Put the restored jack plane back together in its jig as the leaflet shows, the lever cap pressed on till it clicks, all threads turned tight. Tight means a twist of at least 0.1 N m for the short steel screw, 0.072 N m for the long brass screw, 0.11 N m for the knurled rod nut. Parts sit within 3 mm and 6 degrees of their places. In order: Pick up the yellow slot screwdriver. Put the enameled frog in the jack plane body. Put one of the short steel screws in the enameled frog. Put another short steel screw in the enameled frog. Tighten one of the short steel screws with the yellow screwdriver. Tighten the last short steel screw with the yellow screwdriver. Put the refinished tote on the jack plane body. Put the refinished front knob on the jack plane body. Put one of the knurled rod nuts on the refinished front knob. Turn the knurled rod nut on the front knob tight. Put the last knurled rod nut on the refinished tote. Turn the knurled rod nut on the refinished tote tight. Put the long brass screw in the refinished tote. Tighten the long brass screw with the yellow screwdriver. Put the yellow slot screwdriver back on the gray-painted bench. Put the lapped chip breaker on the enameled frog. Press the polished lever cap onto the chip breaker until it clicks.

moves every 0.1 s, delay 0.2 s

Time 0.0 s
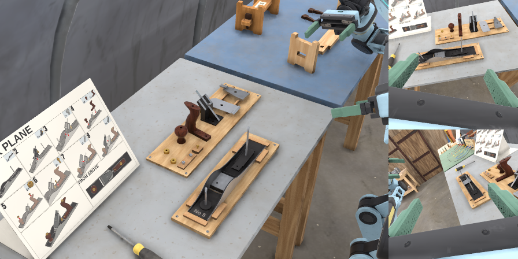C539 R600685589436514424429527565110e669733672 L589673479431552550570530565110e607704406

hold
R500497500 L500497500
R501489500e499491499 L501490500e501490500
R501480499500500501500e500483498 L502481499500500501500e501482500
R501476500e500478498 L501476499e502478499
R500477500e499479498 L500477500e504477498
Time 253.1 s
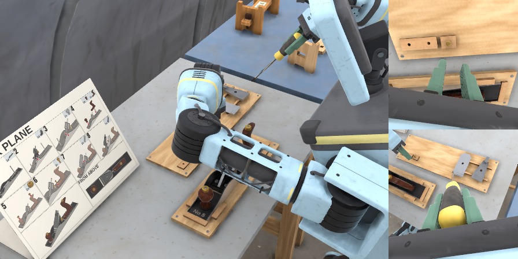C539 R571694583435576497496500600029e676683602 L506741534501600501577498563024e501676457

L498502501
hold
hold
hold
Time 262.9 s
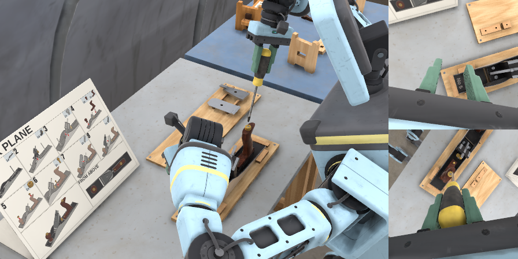C539 R544683531484596475411475462029e603662594 L486714471470584545584502554038e508678370

R483532474513463498500e465504469 L498501498501498500500
R487534480511469499500e477498475 L500500500
R490533487508477500500e486498483
R495527493505487500500e491506492
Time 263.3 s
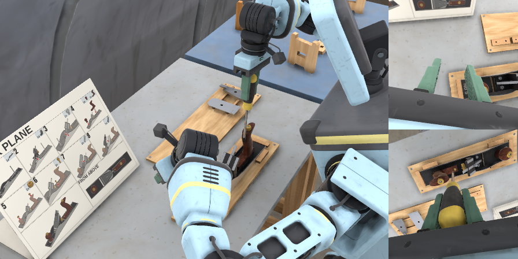C539 R536694517497600492447491416029e584663579 L481715466464581546578499562041e512681366

R499519498e496508499
R500510500
hold
hold
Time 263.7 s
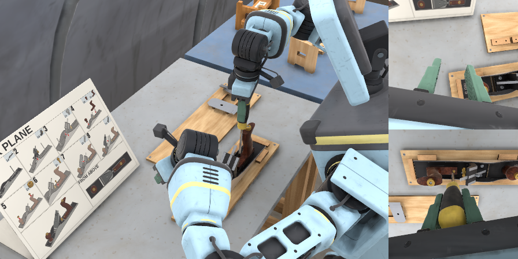C539 R533706513498600500467499406029e579664575 L481715466464581546578499562041e512681366

hold
R497502500500498499500
R495504500500497499500
R496505500500498499500
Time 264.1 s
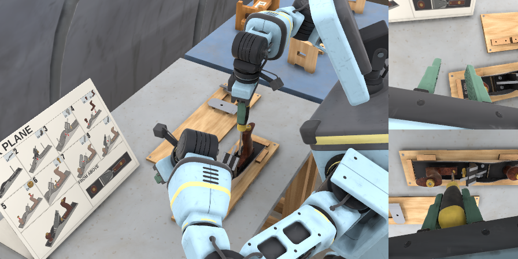C539 R533707513498600500467499406029e580664575 L481714466464581546578499562041e512681366

R498504500
R500504500
R501505500
hold
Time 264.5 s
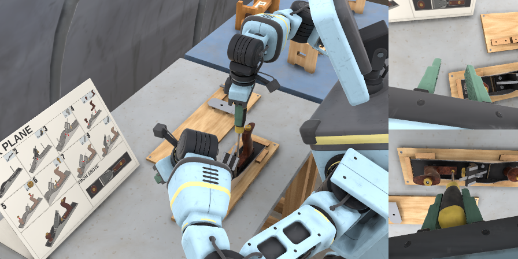C539 R531709513499600500469499405029e578666574 L481715466464581546578499562041e512681366

hold
hold
R500501500
hold
hold
R500502500
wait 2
R499498499
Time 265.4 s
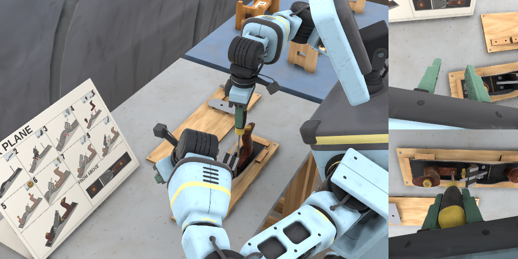C539 R532711513499600500469499405029e578667574 L481714466464581546578499562041e512681366

R499494498
R499494498
R500499499
R500503500
R500504500
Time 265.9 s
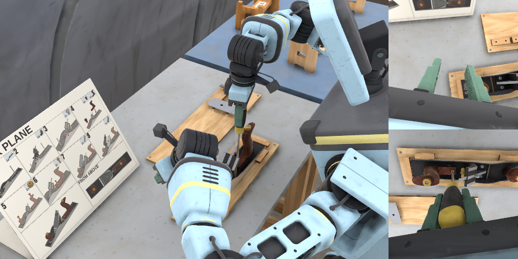C539 R531709512499600500469500405029e578666574 L481715466464581546578499562041e512681366

R500503500
hold
hold
R500499501
R500497502
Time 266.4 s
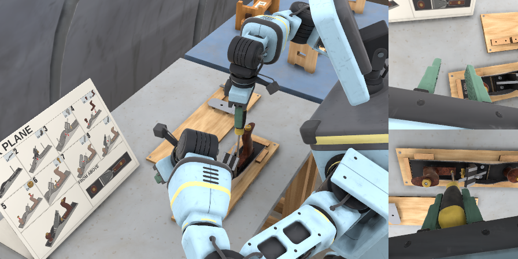C539 R531710512499600500469500405029e578666574 L481714466464581546578499562041e512681366

hold
R500500501
R500503500
R500505500
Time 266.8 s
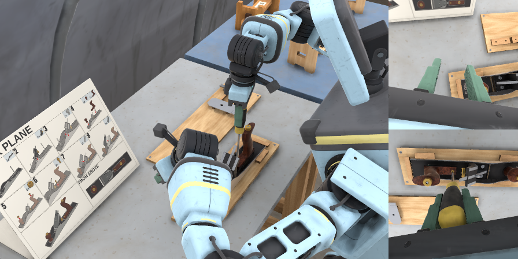C539 R531709513499600500469499405029e578666574 L481715466464581546578499562041e512681366

hold
hold
R500501500500523500500
R500501500500546500500
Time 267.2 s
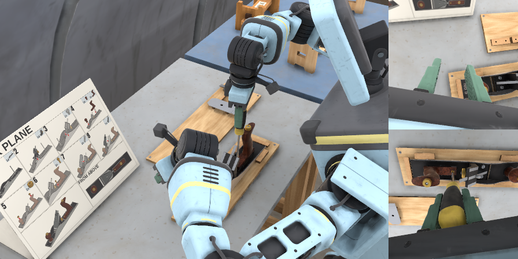C539 R531711513499600500469499405029e578667574 L481714466464581546578499562041e512681366

R500501500500553500500e504489500
R500501500500553500500
R500501500500554500500
R500501500500554500500
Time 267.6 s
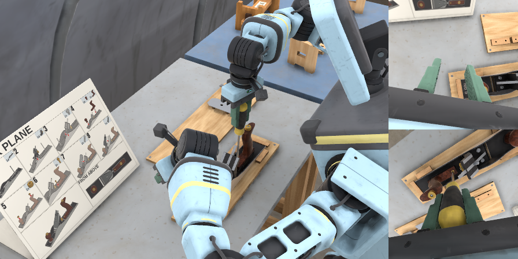C539 R531711513499600500418499443029e579664574 L481714466464581546578499562041e512681366

R500501500500554500500e504488498
R500501500500554500500
R500501500500554500500
R500501500500554500500e504486496
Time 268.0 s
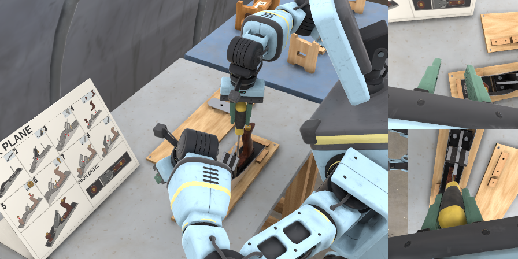C539 R531711513500600500402500521029e580659573 L481715466464581546578499562041e512681366

R500501500500554500500
R501501500501555500500
R500501500501554499500
R500500500500550499500e504487494
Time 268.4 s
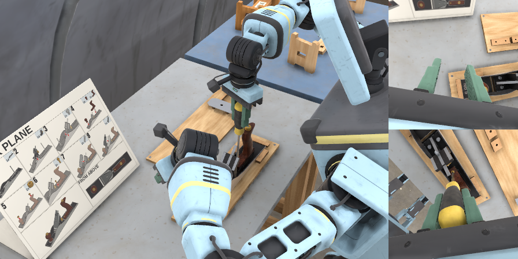C539 R531711513500600500449500586029e582654572 L481714466464581546578499562041e512681366

R501498500500529500500
R501495499501503500500
R500495500500474500500
R499498500500452500500
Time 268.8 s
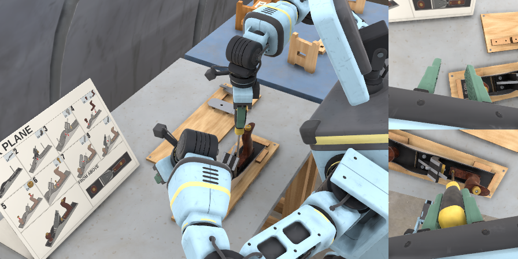C539 R532710513501600500502500600029e584649570 L481715466464581546578499562041e512681366

R499500501500442500500e495514505
R500500500500441500500
R500500499499442500500
R500500500499442500500e496512503
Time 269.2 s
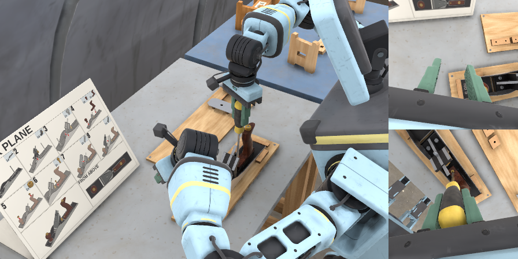C539 R531709513501600501436500577029e582653571 L481714466464581546578499562041e512681366

R500500501500442500500
R500499500500441500500
R500500499500441500500
R500500499499442500500e496511501
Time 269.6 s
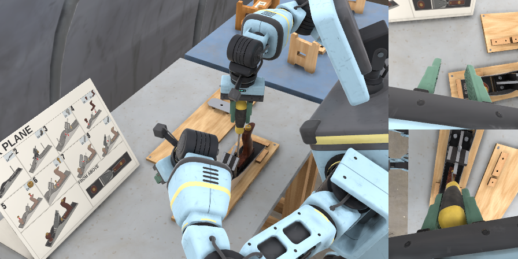C539 R531709513500600501400500499029e580659573 L481715466464581546578499562041e512681366

R500500500499441500500
R500500500500441500500
R500501500500441500500
R500500500500445500500e497509500
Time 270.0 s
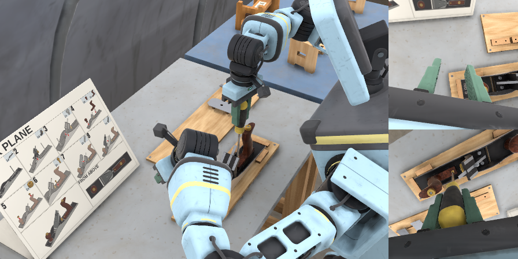C539 R531709513499600499439499421029e579664574 L481714466464581546578499562041e512681366

R500500500500467500500
R500502499500488500500
R500503499
R500504500
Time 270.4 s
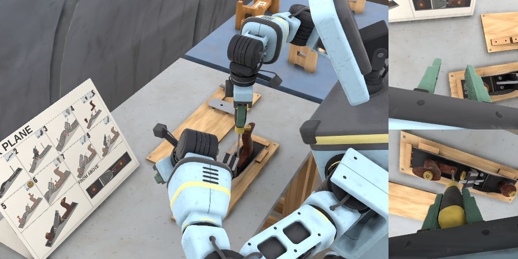C539 R531710513499600499497499400029e578669574 L481715466464581546578499562041e512681366

hold
hold
R500500501
R500497501
hold
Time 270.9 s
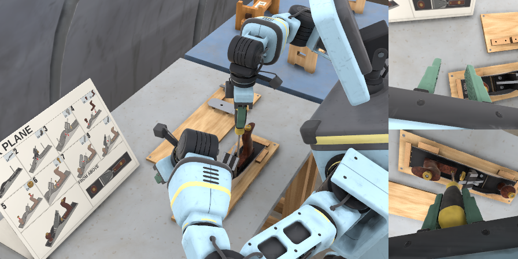C539 R531710513499600499498499400029e578669574 L481714466464581546578499562041e512681366

R500500500
R500503500
R500504500
R500503500
